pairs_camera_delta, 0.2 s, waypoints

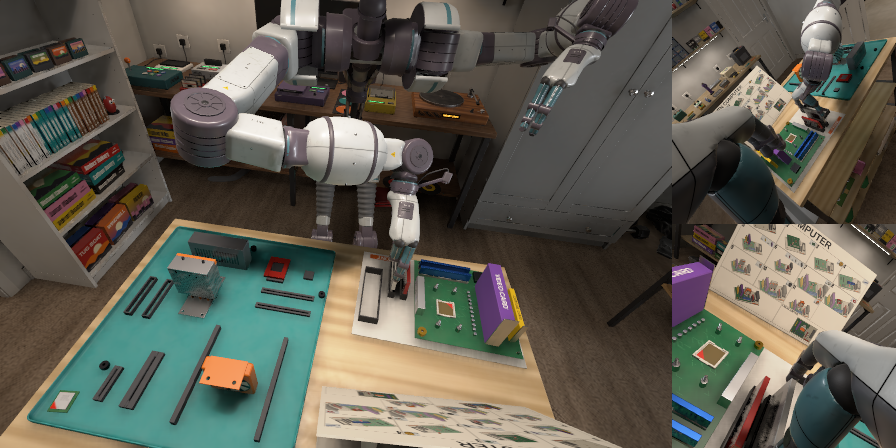R 158 88 798, -7 75 66, -18 64 -74, 65, tips 22 -1 154, 21 113 155, 9 56 78. L 516 -273 810, -7 74 67, 62 -49 61, 119, tips 21 12 152, 34 -127 155, 9 -129 155. Base. Camera 694, 7 -74 -67

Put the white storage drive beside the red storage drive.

R: position x=+0 y=+4 z=+4 rotation rx=+0.0 ry=+0.1 rz=+0.1 grip=-15 thumb thumb_x=+1 thumb_y=+20 thumb_z=+1 index index_x=+1 index_y=-21 index_z=+1 middle middle_x=+0 middle_y=+0 middle_z=+0 | L: position x=+0 y=+0 z=+0 rotation rx=-0.1 ry=+0.0 rz=+0.1 thumb thumb_x=+1 thumb_y=+0 thumb_z=+0 index index_x=+0 index_y=-2 index_z=+0 middle middle_x=+0 middle_y=-1 middle_z=+0 | base forward=+0 left=+0 turn_left=+0.0
